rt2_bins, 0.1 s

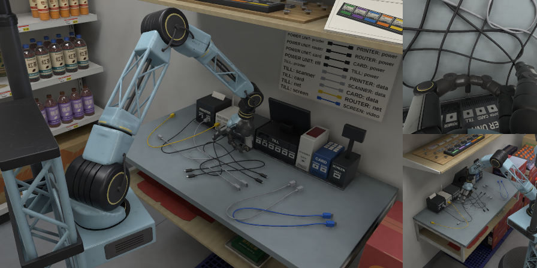R 723 227 34, -3 20 -98, -20 96 20, 0, tips 0 -14 157, 30 104 172, 0 7 160, -30 105 172. Base. Camera -126 -818 851, 47 73 -49, 85 -53 2

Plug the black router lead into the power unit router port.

0 128 128 130 128 128 128 255 128 128 128 128 128 128 128 128 128 128 126 129 128 128 128
